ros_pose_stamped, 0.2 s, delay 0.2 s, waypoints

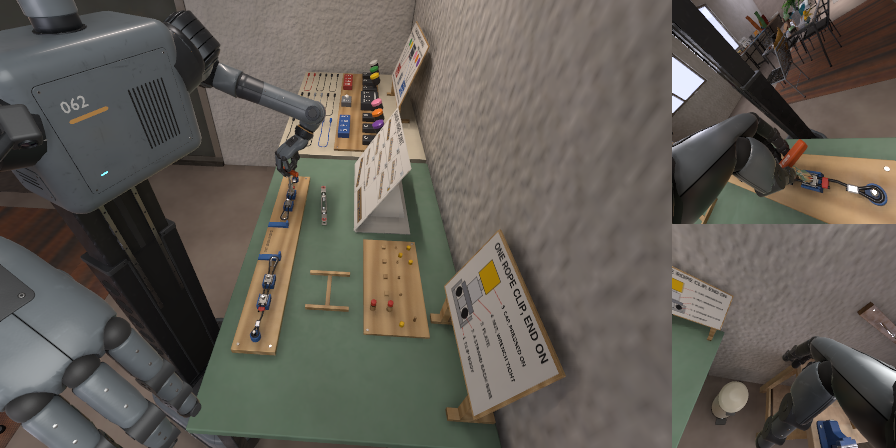R 477 -283 532, 0 0 -100, 100 0 0, 96, tips 17 -13 122, 29 106 123, 6 107 125, -18 107 121. L 69 496 132, 0 0 -100, 45 89 0, 9, tips 17 -33 123, 25 -61 125, 6 -55 124, -13 -42 57. Base. Camera 671 -299 794, -34 65 -68, 88 47 2
right_pose: {position: {x: 0.4774, y: -0.2835, z: 0.5316}, orientation: {x: -0.707, y: -0.707, z: 0.000, w: 0.000}}
right_gripper: {position: 0.0960}
right_thumb: {thumb_x: 0.0168, thumb_y: -0.0127, thumb_z: 0.1219}
right_index: {index_x: 0.0291, index_y: 0.1060, index_z: 0.1235}
right_middle: {middle_x: 0.0056, middle_y: 0.1070, middle_z: 0.1246}
right_ring: {ring_x: -0.0180, ring_y: 0.1068, ring_z: 0.1211}
left_pose: {position: {x: 0.0687, y: 0.4955, z: 0.1319}, orientation: {x: 0.232, y: 0.973, z: 0.001, w: 0.002}}
left_gripper: {position: 0.0087}
left_thumb: {thumb_x: 0.0170, thumb_y: -0.0330, thumb_z: 0.1231}
left_index: {index_x: 0.0248, index_y: -0.0613, index_z: 0.1246}
left_middle: {middle_x: 0.0056, middle_y: -0.0551, middle_z: 0.1243}
left_ring: {ring_x: -0.0135, ring_y: -0.0421, ring_z: 0.0567}
base: {forward: 0.0000, left: 0.0000, turn_left: 0.000}

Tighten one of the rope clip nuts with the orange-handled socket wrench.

right_pose: {position: {x: 0.4777, y: -0.2827, z: 0.5317}, orientation: {x: -0.707, y: -0.707, z: 0.000, w: 0.000}}
left_pose: {position: {x: 0.0678, y: 0.4967, z: 0.1315}, orientation: {x: 0.286, y: 0.958, z: 0.000, w: 0.003}}
left_gripper: {position: 0.0000}
left_thumb: {thumb_x: 0.0198, thumb_y: -0.0600, thumb_z: 0.1125}
left_index: {index_x: 0.0238, index_y: -0.0463, index_z: 0.1195}
left_middle: {middle_x: 0.0056, middle_y: -0.0421, middle_z: 0.1175}
left_ring: {ring_x: -0.0133, ring_y: -0.0414, ring_z: 0.0571}
base: {forward: 0.0000, left: 0.0001, turn_left: -0.001}
